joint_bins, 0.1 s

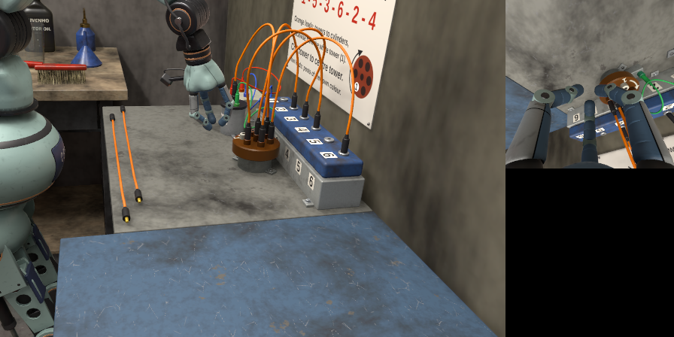R joints 19 20 120 20 22 -69, 461 -132 148, 28 2 -96, 81 53 24, 20, tips 0 -19 146, 15 9 146, -16 9 146. Torso joints 322. Base. Camera 192 -1217 552, 30 86 -42, 95 -29 8

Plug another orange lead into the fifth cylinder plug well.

125 125 132 100 130 147 45 128 128 128 128 128 128 128 128 128 128 128 128 128
